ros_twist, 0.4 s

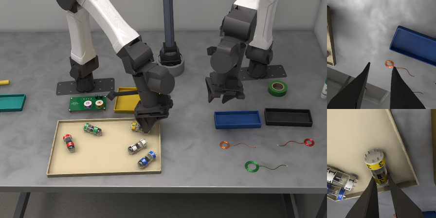R 297 -104 20, 23 21 -95, -92 36 -14, 21. L 292 106 112, 22 -18 -96, 1 98 -19, 39. Camera 1167 -111 955, -71 5 -70, 9 100 -2

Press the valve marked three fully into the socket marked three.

right_twist: {linear: {x: -0.006, y: 0.001, z: 0.071}, angular: {x: 0.04, y: 0.06, z: -0.10}}
right_gripper: {position: 0.011}
left_twist: {linear: {x: 0.008, y: -0.069, z: 0.006}, angular: {x: -0.12, y: -0.30, z: 0.27}}
left_gripper: {position: 0.039}
